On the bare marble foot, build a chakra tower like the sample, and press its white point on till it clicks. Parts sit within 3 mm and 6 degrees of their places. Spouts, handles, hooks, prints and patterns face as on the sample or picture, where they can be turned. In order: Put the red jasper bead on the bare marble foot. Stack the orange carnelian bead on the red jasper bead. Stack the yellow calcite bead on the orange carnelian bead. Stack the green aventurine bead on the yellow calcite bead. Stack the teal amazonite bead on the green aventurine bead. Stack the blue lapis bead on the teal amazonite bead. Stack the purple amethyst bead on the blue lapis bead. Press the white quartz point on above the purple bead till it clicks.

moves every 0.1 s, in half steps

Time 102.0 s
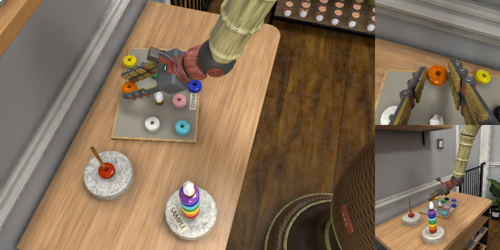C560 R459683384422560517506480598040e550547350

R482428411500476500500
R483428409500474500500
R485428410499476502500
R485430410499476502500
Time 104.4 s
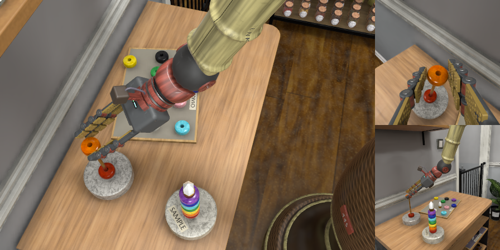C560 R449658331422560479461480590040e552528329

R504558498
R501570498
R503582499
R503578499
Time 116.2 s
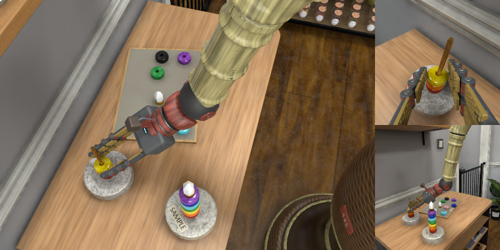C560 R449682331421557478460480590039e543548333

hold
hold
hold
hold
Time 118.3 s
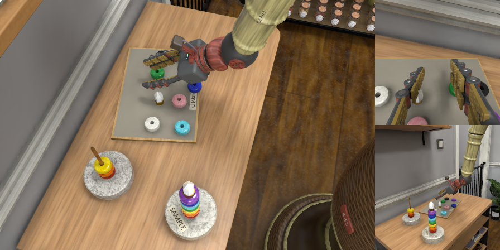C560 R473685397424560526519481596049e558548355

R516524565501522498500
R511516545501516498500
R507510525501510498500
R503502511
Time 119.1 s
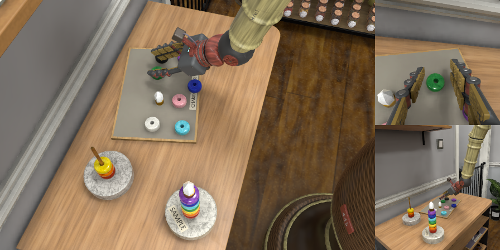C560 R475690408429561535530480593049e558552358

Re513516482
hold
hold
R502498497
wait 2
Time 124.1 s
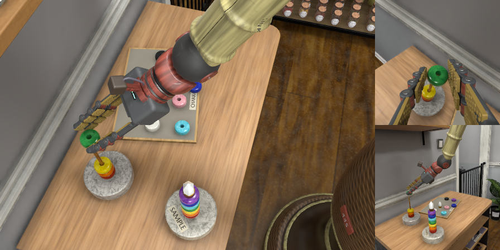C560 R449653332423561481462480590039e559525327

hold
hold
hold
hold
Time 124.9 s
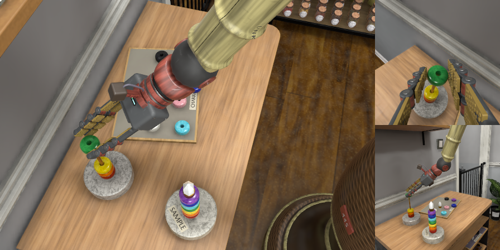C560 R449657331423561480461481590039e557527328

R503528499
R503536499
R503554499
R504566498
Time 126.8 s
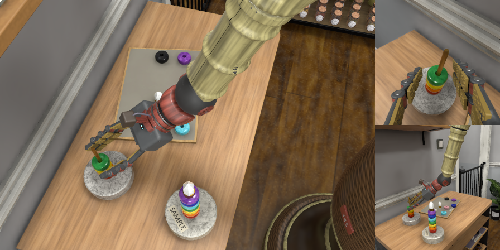C560 R449678331423561480461480590057e547543331

hold
R511496502
R527494509
R551492520500502500500
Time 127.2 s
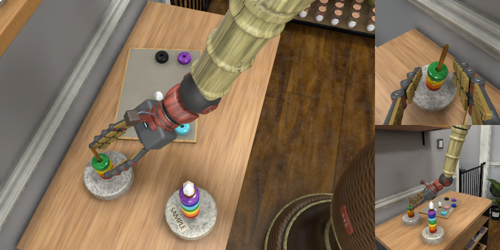C560 R451678332423561480461480590059e548543331

R571490534500506500500
R583494545499510497500
R588502555499512497500
R588510560499514497500
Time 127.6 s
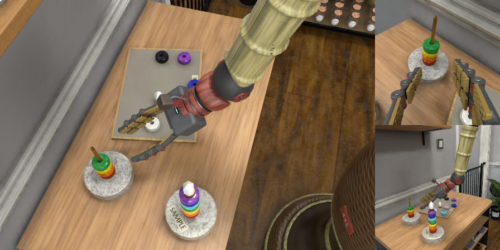C560 R469678342423562485467481593059e556539336

R589518565500518496500
R588522564502520497500
R584526562502520497500
R575530554502518497500
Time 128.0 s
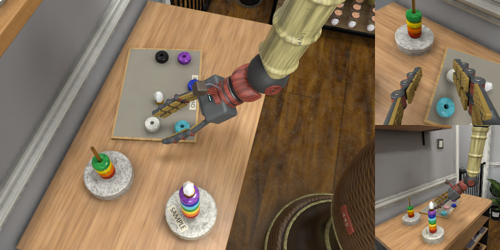C560 R484682354423563495478481596059e563539343

R561532546499514497500
R545530535501512498500
R533524523501508498500
R519514511501506498500
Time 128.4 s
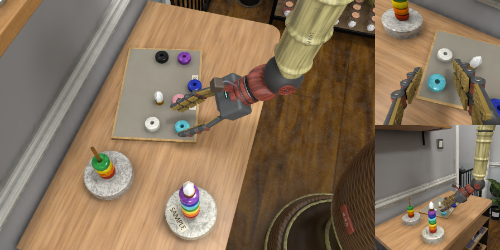C560 R494689363423564501486482597059e565543349

hold
hold
R501496498
hold
R503504499
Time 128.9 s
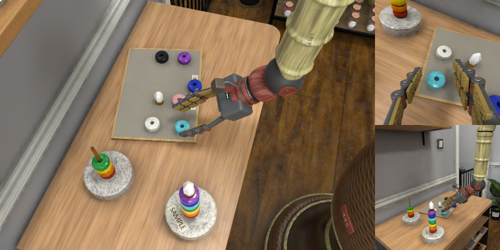C560 R495690363424565502487482597059e565543349

R500514500
R498524499
R498526499
R501524498
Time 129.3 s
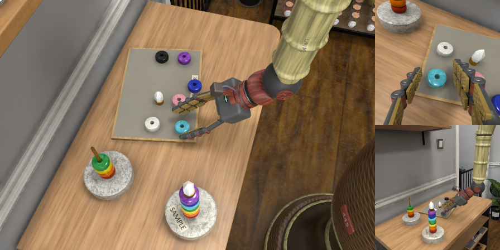C560 R494695363424565502487482597059e563548350

R503516499
R503508499
hold
hold
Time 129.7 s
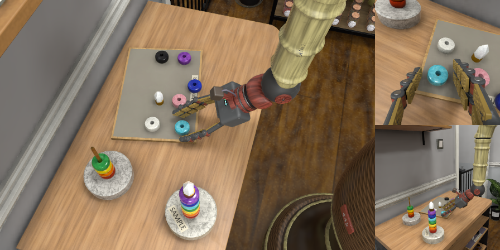C560 R494698363424565502487482597059e562550351

hold
R501496498500500500472
hold
hold
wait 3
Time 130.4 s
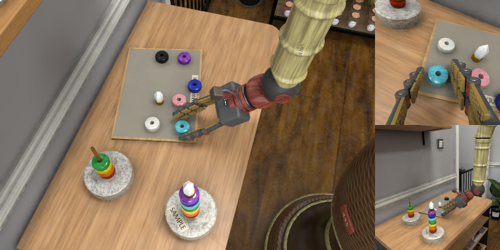C560 R494697363424565502487482597046e562550351

hold
hold
hold
hold
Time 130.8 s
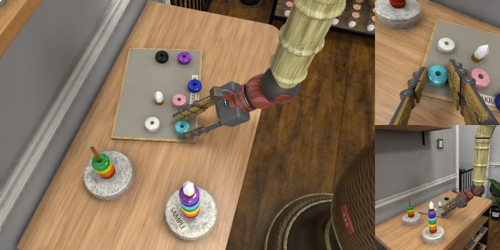C560 R494697363424565502487482597039e562550351

R501486498
R499466497
R487440490502496501500
R470420476500492500500
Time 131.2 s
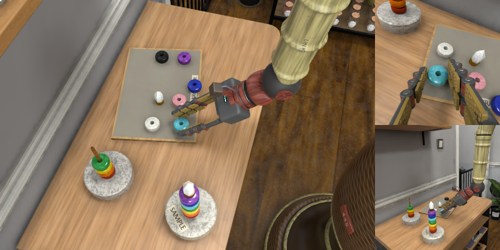C560 R494694363424565502487482597039e564545349

R450412462500490500500
R436414454500488500500
R428418449500488500500
R425418450500486500500
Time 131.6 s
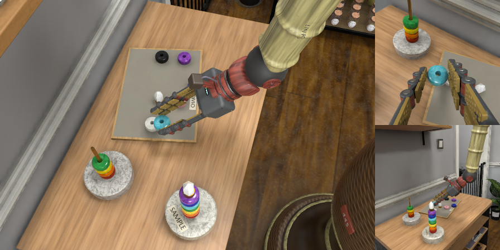C560 R481675354424565496479481596039e565533339

R426420448500486500500
R428420449499486502500
R429422448499486502500
R427426447499486502500e496478467
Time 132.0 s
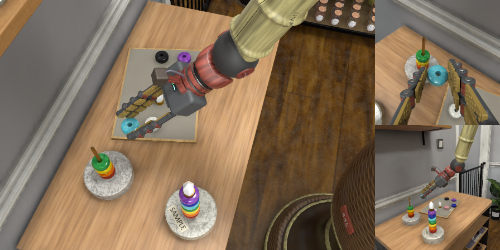C560 R466660343425565489470482594039e565524331

R429442448500488500500
R434464451500490500500
R445482459501490503500
R461498471
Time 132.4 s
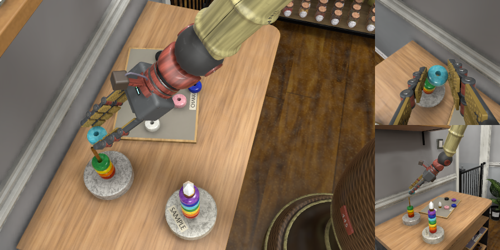C560 R452652333426565483463481591039e562523326

R479502484499496502500
R495500493
hold
hold
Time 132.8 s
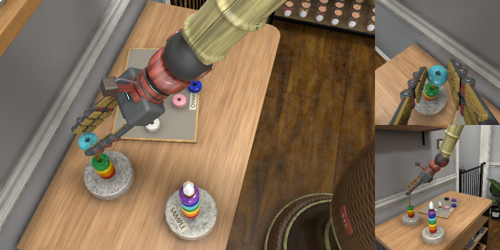C560 R449653331426565481461482590039e560524326

hold
hold
R501508498
R499518497
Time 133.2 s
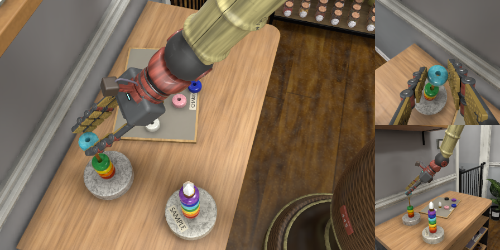C560 R449653331426565481461482590039e559525326

R499522497
R501518498
R504520498
R504526498
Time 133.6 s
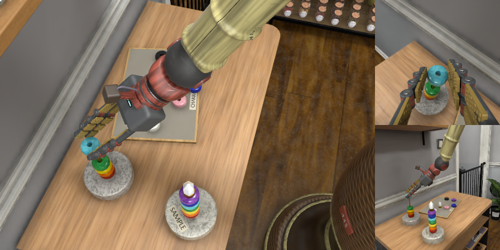C560 R449658331426565481461482590039e557528326

R501542498
R500552500
R503554499
R503542499
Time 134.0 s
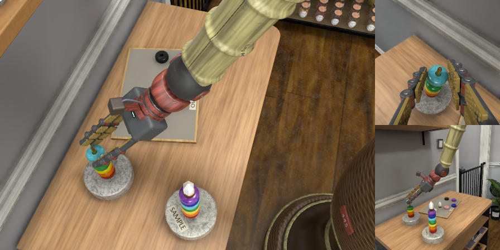C560 R448669331426565481461482590039e553535328

R503530499
R503518499
hold
hold
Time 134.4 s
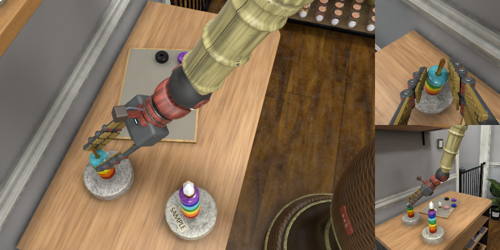C560 R449674331426565481461482590039e550539329

R501498498
hold
R501498498500500500520
hold
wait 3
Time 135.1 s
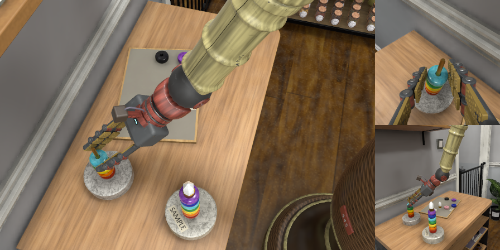C560 R449674331426565481461482590040e550539329

hold
hold
hold
R507496500
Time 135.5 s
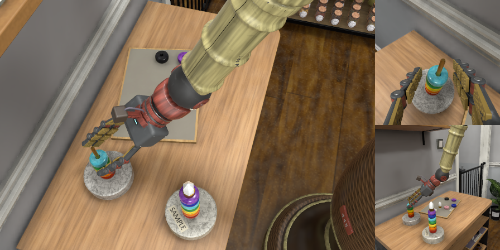C560 R448674331426565481461482590059e550539328

R521494507
R541492517500502500500
R563492534500504500500
R578494549502508501500
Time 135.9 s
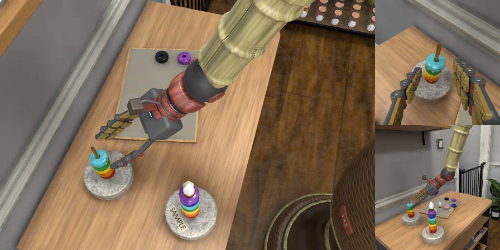C560 R455673335426565482463482591059e554537330

R583502568500514500500
R578510581500518500500
R572516592500520500500
R571520594500522500500
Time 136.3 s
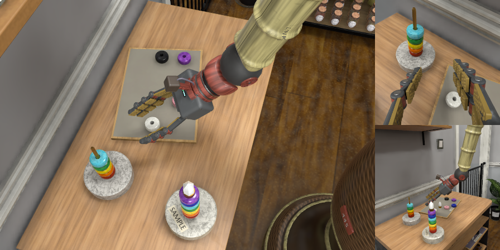C560 R473676354424564492475482595059e562536338

R572518596500522500500
R573518595501522498500
R573518595503524499500
R572520592500524500500
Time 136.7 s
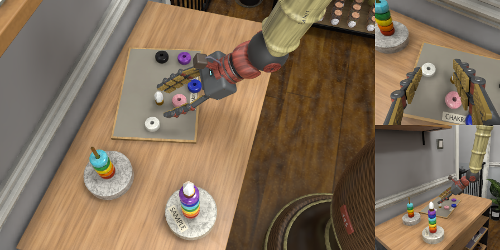C560 R485680371424565503488482598059e568538347

R570526591500522500500
R565530588500522500500
R557532577503520499500
R548530562503518499500
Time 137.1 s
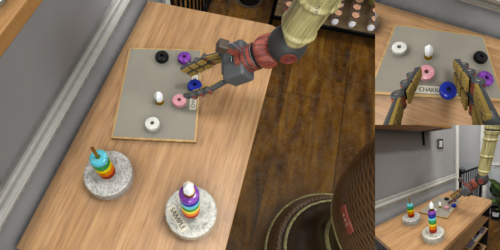C560 R500687390425565515504482598059e573543357

R535522543501514498500
R523514529
R513506514500504500500
hold
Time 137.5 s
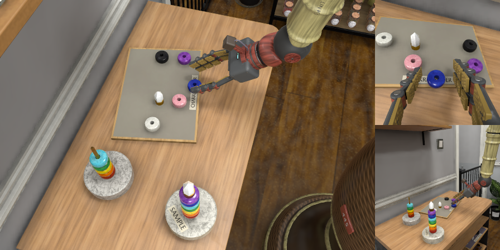C560 R503690396426565518509482598059e575546361

hold
hold
hold
R498508499
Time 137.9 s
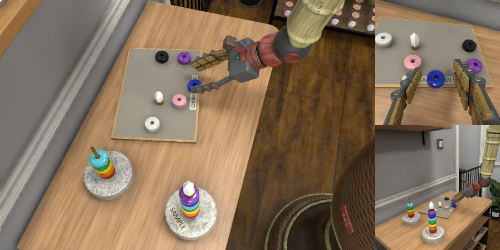C560 R503690396426565519509482598059e575546361

R495520501
R496528500
R498526499
R501520498
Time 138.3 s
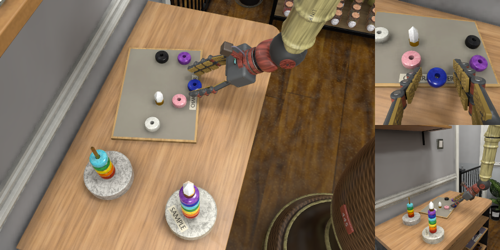C560 R502696396426565519509482598059e573551363

R504512498
R503504499
hold
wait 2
R501496498502500501472
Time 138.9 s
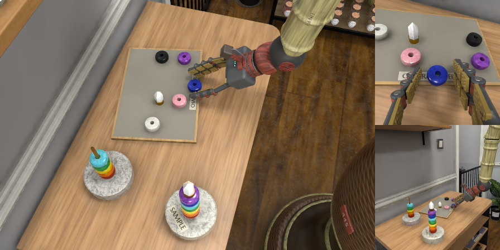C560 R502698396426565519509482598059e572553363

hold
hold
hold
hold
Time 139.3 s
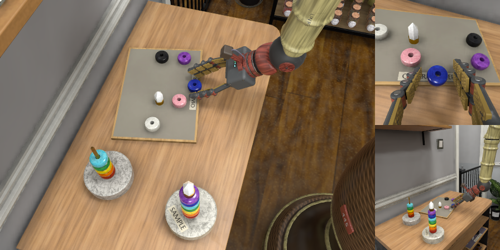C560 R502698396426564519509481598058e572553363

hold
hold
hold
hold
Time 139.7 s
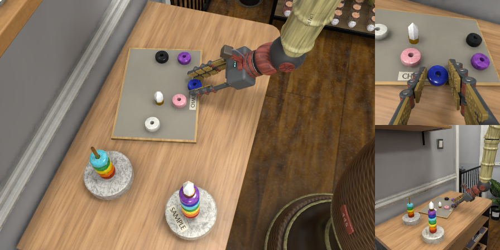C560 R502698396426564519509481598040e572553363

hold
hold
hold
R502486497
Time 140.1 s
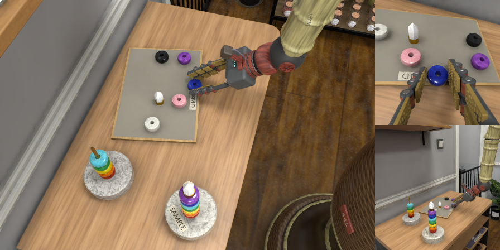C560 R502698396426564519509481598039e572553363

R500466496
R488442484500496500500
R471428462500490500500
R453426441500486500500
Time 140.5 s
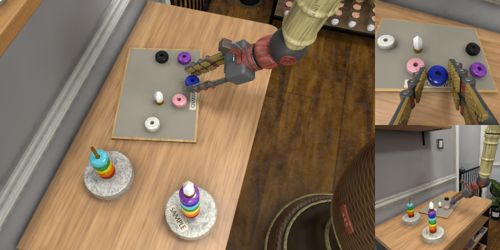C560 R500688393425564517506481598039e574545358

R441434427500482500500
R433440420500482500500
R432444417500480500500
R434442418500480500500
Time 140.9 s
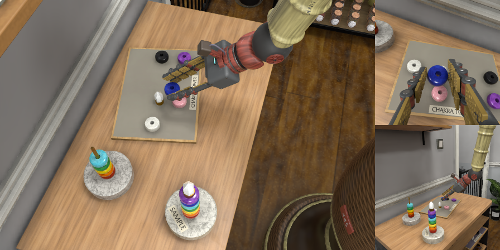C560 R486677377424565508494481598039e571536347

R436442419499480502500
R434442418499482502500
R435444417499482502500
R434442418500482500500
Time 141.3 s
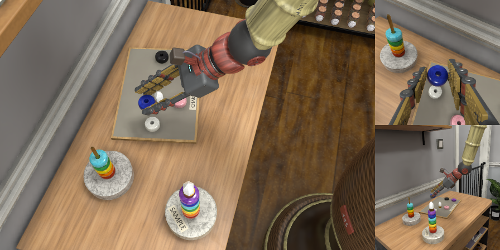C560 R473666361424565499482481597039e568529338

R434442418500480500500
R434446418500480500500
R437454418499482502500
R441466422499484502500
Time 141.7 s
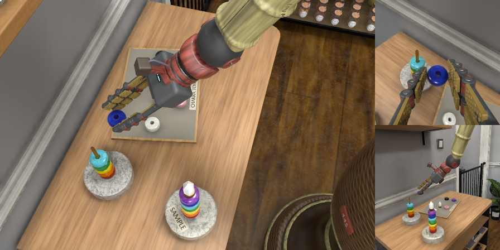C560 R459656344425565489470481593039e565524330

R448478431499486502500
R457486446499488502500
R470492460500490500500
R483494477
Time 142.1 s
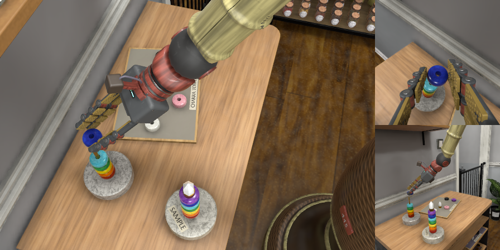C560 R450653333426565483463481591039e561525326

hold
R502496497499500502500
hold
hold
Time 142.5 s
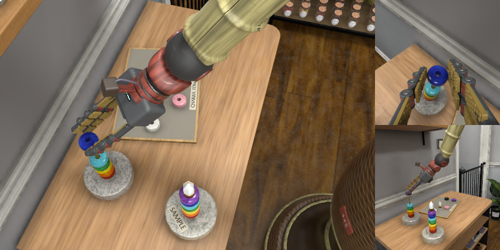C560 R449653331426565481461481590039e560525325

R501508498e482510503
R501518498e476514505
R501524498
R503522499
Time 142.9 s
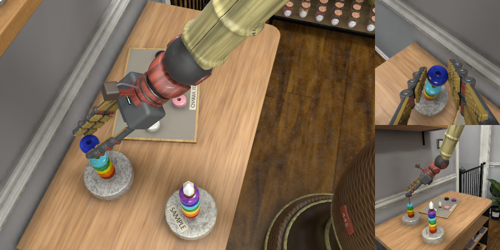C560 R448656331426565481461481590039e558527326

R503526499
R504530498
R504538498
R503540499
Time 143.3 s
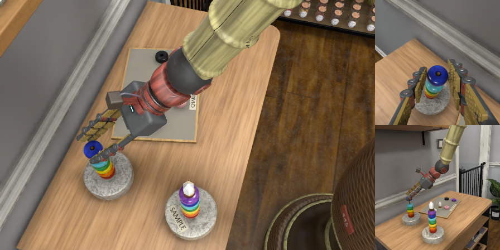C560 R449663331426565481461481590039e555531327

R503534499
R503520499
R503506499
hold
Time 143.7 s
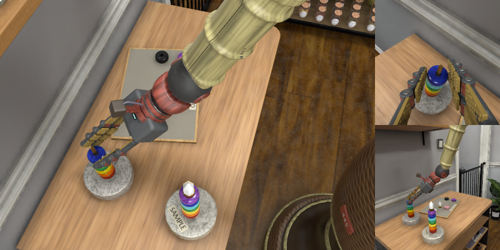C560 R449669331426565482461481590039e552535328

hold
R501496498500500500519
hold
hold
hold
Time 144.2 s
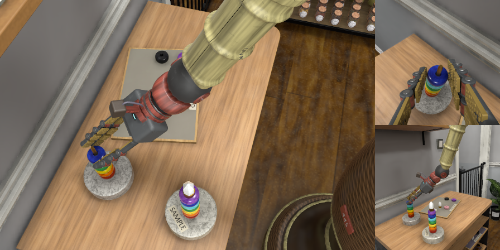C560 R448669331426565481461481590039e552536328

R504496498
hold
hold
hold
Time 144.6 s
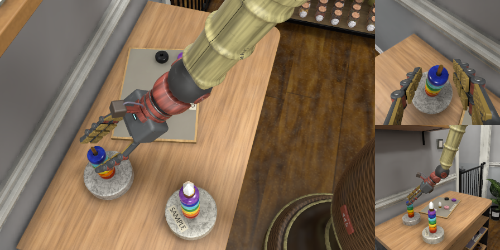C560 R449669331426565482461481590058e552535328

R504496500
R519494506
R538492517500502500500
R559492534500504500500
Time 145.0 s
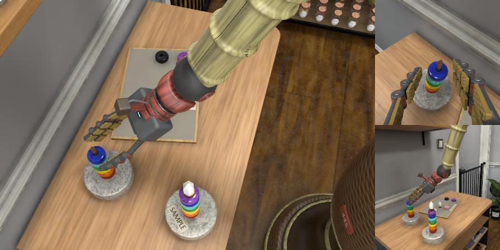C560 R452669333426565482462481590058e554534329

R572494551500506500500
R571504573500512500500
R559512589499516502500
R549520600499518502500
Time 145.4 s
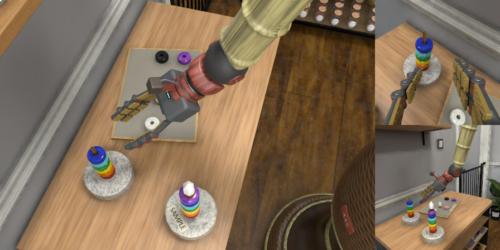C560 R465669347424564487469482593058e561533335

R545522602502520501500
R544522604502522501500
R547520603502522501500
R547518603502520501500
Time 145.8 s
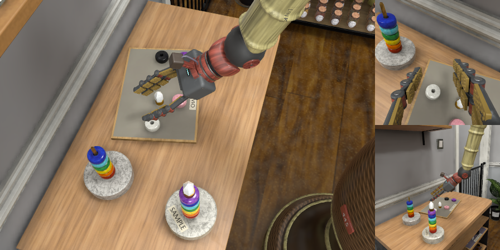C560 R474675368423563498482481597058e565536345

R547518603502520501500
R544520604502520501500
R545522602502522501500
R545522602502522501500
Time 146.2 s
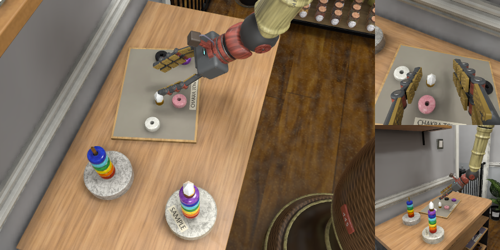C560 R483679390423563509496481598059e569541355

R546524600500522500500
R544526599502520501500
R541528593502520501500
R536528578502518501500
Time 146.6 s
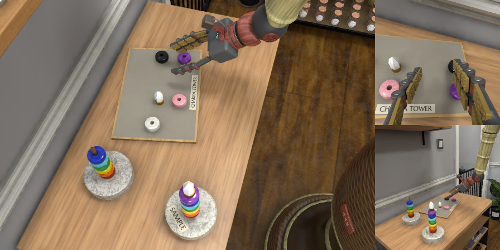C560 R491685410424562519509481598058e572547365

R530522564500514500500
R521516544500510500500
R514508529502508501500
R507504511
